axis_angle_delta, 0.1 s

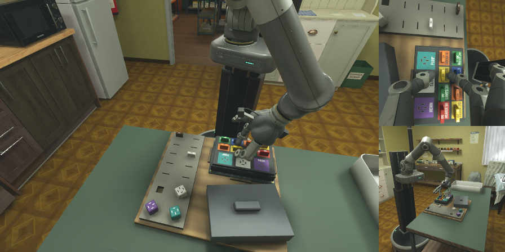R 447 190 88, 6 -44 -89, -95 -31 9, 27, tips 0 -28 175, 30 111 167, 0 22 175, -30 110 168. Base. Camera 898 282 580, -61 -41 -68, -54 84 -1

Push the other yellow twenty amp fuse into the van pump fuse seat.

position: -0.2 -0.1 -0.1; rotation: -0.58 0.56 -0.59 0.1; gripper: 4.7; thumb: 0.0 -0.3 0.1; index: 0.0 1.0 -0.8; middle: 0.0 1.8 0.2; ring: 0.0 1.4 -1.0
base: 0.0 0.0 0.0
